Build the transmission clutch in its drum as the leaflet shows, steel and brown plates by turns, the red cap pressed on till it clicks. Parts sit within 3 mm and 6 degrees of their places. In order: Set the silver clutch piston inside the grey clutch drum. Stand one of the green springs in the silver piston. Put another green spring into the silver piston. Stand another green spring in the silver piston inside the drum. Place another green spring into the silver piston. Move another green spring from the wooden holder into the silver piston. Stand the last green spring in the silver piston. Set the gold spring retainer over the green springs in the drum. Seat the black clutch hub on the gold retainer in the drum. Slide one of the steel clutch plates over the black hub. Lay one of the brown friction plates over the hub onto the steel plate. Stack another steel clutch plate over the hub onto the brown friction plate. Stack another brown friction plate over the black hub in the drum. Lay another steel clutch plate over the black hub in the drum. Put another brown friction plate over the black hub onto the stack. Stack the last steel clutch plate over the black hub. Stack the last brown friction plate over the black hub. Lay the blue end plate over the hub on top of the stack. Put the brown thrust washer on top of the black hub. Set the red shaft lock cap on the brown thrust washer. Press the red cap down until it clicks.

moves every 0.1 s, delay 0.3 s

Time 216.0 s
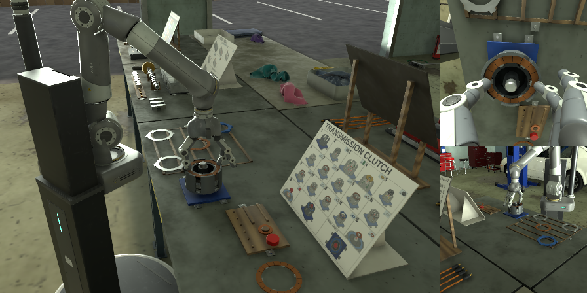C528 R490666535500600500596500528089t500441676i530597676m500553678r470595676e407545548

Rt500499500i500517490m500503500r500517491
Rt500494500i500517490m500511500r500521487
Rt500493500i500520486m500512500r500518488
Rt500493500i500514490r500513490
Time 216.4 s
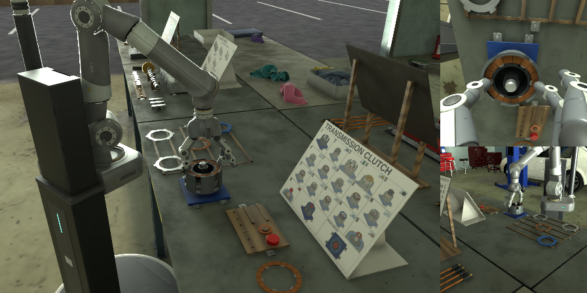C528 R490666535500600500596500528090t500441676i530599674m500553678r470599674e407545548

Ri500510492m500503500r500509493
hold
hold
R496490507m500501500
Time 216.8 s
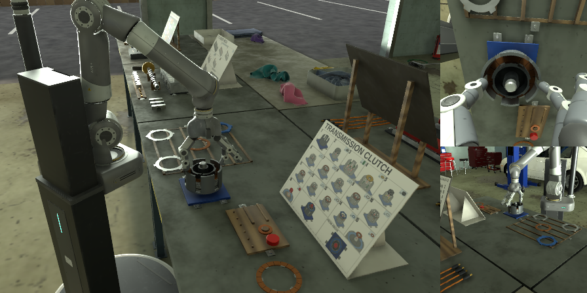C528 R490666535500600500596500528108t500433676i530622659m500565678r470622660e407545548

R492482516
R484485528t500499500
R478493539
R476499545
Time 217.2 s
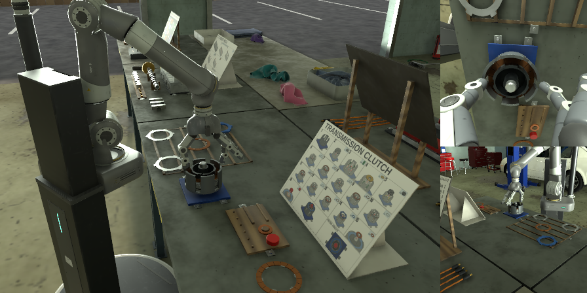C528 R489663537500600500596500528109t500433676i530625657m500565678r470625657e405545548

R475502546
R476505546
R476506546
R476507546
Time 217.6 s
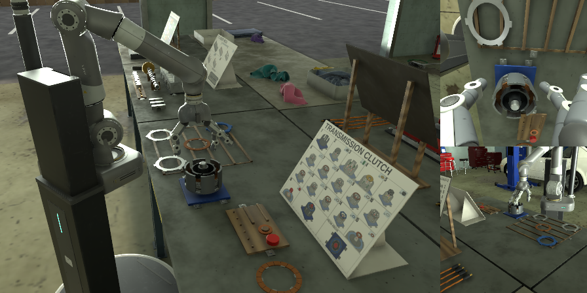C528 R480660555501600500596499528110t500432676i530625657m500565678r470625657e394545543

R476509545
R476510545
R476510545
R476510545
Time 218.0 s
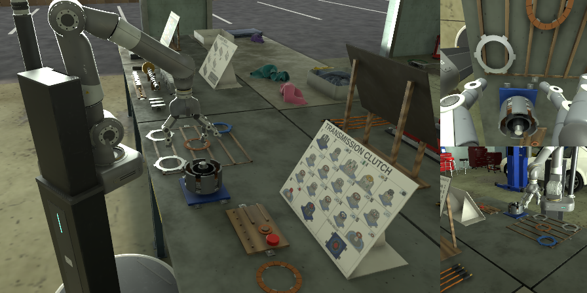C528 R470663576501600499596500528110t500432676i530625657m500565678r470625657e390546542

R476511545502500500500
R477511546
R477511546501499500500
R476511546
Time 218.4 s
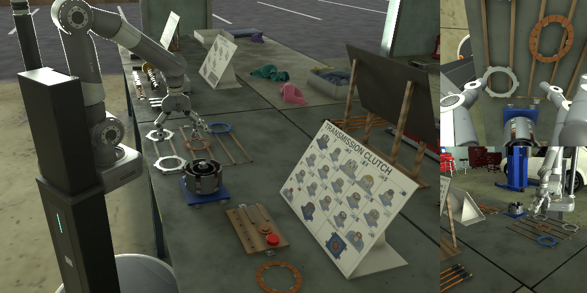C528 R460668596501600499596500528110t500432676i530625657m500565678r470625657e393545544

R476511545
R477510546502500500500
R477511546
R476511546
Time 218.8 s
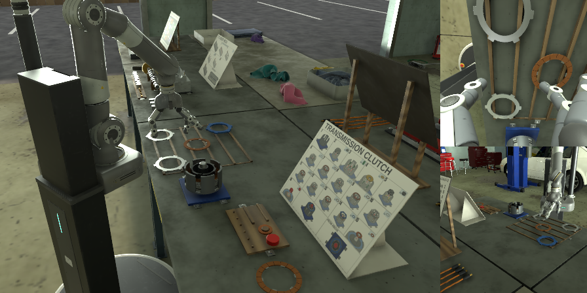C528 R449672616501600499596499529110t500432676i530625657m500565678r470625657e400545552

R477511544
R482512534
R489512523
R495508512
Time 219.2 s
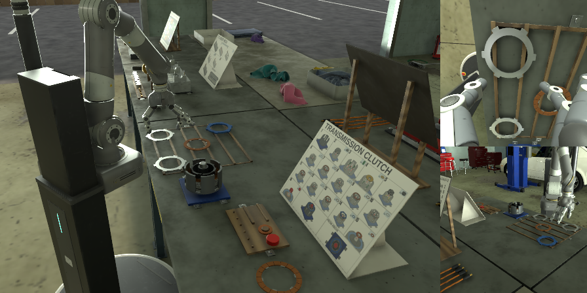C528 R439677637502600499596499529110t500432676i530625657m500565678r470625657e407546564

R498503504501500500500
hold
hold
hold
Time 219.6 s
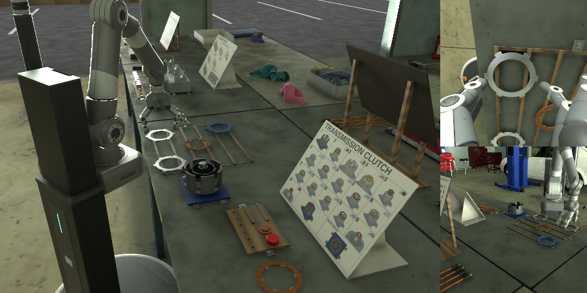C528 R435681646501600500596499529110t500432676i530625657m500565678r470625657e412548573

R500506501
R499512502
R499512502
R500509501
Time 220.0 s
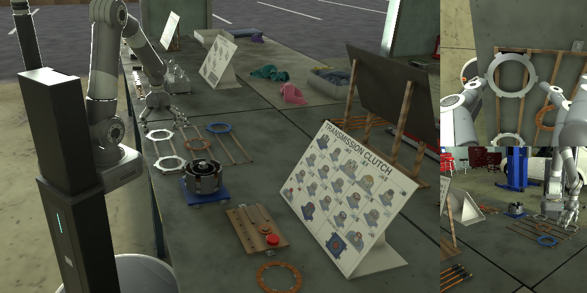C528 R435681646502600501596498529110t500432676i530625657m500565678r470625657e412548573

hold
hold
hold
Rt500505500m500496500
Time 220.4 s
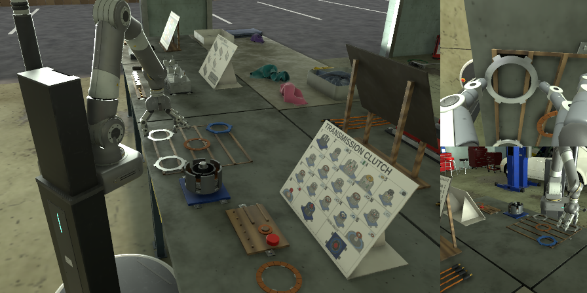C528 R435686646501600500596498529110t500432676i530625657m500565678r470625657e414549577

hold
R500501500t500505500m500495500
Rm500495500
Rm500495500
Rt500504500
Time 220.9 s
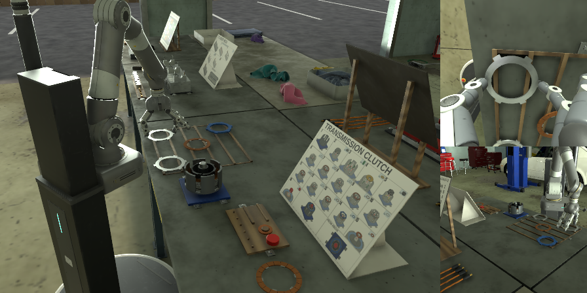C528 R435686646501600500596499529105t500434676i530625657m500562678r470625657e414549577

hold
Rt500505500m500499500
hold
Rt500502501i500499501m500495500r500499501
Rt500505501i500494505m500490500r500496504
Rt500508501i500493506m500486500r500493506
R500500499i500492506r500491507
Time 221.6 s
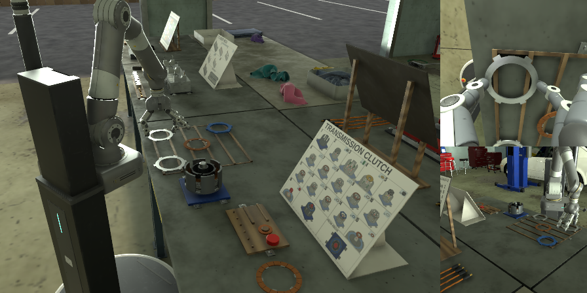C528 R435686646501600500596499529099t500437675i530625657m500559678r470625657e414549577

R502494496i500492506r500491507
R504488492i500492506r500494504
R511483480t500509500i500492505r500497502
R517482467i500492505
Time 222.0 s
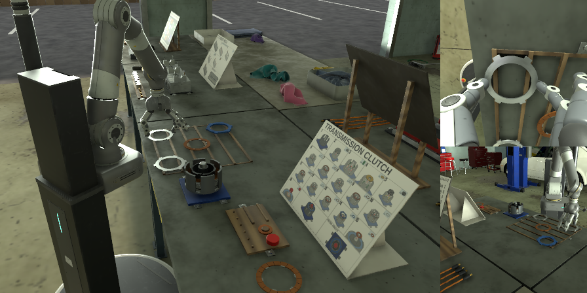C528 R435686646501600500596499529099t500437676i530617663m500558678r470613666e414549577

R522482459i500492505
R524483455i500492505
R525484455i500492504
R524485454
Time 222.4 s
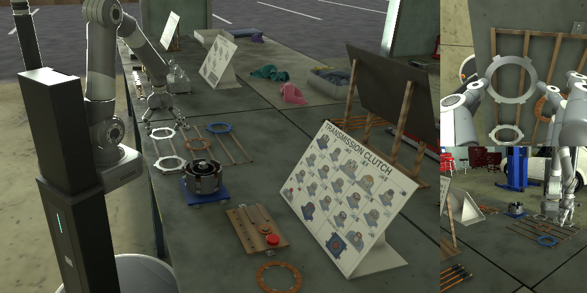C528 R440679635502600501596498529099t500437676i530607670m500558678r470605672e409547567

R524485454i500495502r500502498
R525484454
R525484454
R525485454
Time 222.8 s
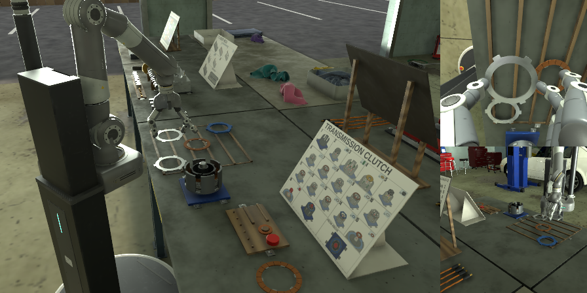C528 R450672614501600502596498529099t500437676i530598675m500558678r470605672e400545553

R525484454
R525484454
R526485454
R526486454
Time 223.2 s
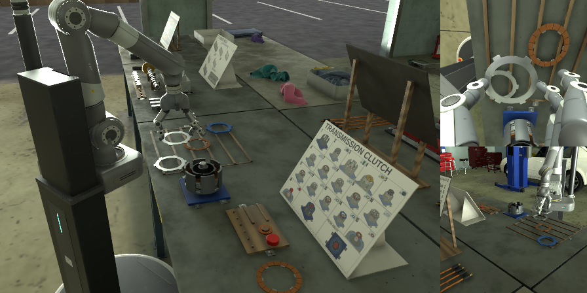C528 R461665594501600502596498529099t500437676i530596676m500558678r470602674e391546543

R526487453
R526488453
R526490452
R527493452
